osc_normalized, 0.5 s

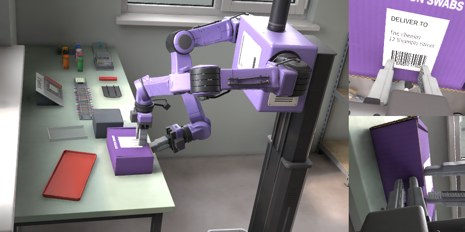R 447 14 52, 93 27 -26, 26 5 96, 10. L 493 6 85, 1 0 -100, 7 -100 0, 40. Base. Camera 755 1571 1011, -21 -86 -46, -98 18 11

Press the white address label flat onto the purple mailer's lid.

[-0.197, -0.143, 0.168, 0.001, -0.002, 0.000, 0.18, -0.070, 0.097, 0.304, 0.003, -0.002, -0.002, -0.29, 0.000, 0.000, 0.000]
